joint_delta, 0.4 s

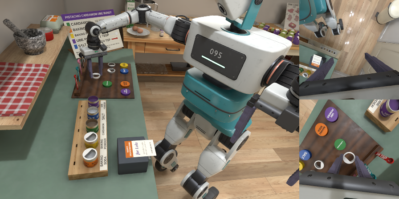R joints 104 98 -115 96 -93 80 -90, 320 -580 75, 0 0 -100, 100 -3 0, 48. L joints 117 66 -84 116 -65 112 -125, 348 301 331, 0 0 -100, 0 100 0, 128. Torso joints 294. Base. Camera 757 314 684, -56 -56 -62, -76 64 11

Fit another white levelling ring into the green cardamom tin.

R486399534570521519663490 B500500500
